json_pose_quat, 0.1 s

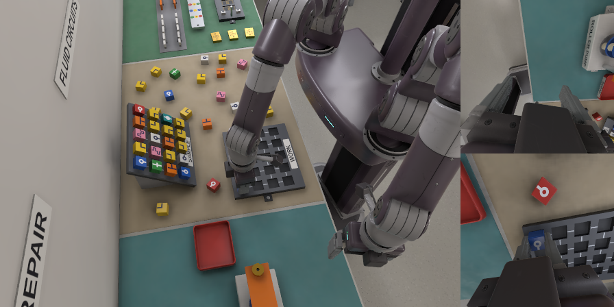R 412 101 42, 0 0 -100, -18 -98 0, 29. L 267 401 167, -1 -1 -100, 91 -42 0, 94. Base. Camera 572 498 868, -17 -52 -84, -94 34 -2
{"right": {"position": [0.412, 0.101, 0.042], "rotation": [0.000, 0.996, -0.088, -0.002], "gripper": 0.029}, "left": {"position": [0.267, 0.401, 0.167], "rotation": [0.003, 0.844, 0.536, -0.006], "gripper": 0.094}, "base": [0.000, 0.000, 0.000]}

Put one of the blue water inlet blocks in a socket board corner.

{"right": {"position": [0.411, 0.101, 0.033], "rotation": [0.000, 0.996, -0.088, -0.001], "gripper": 0.000}, "left": {"position": [0.266, 0.401, 0.167]}}
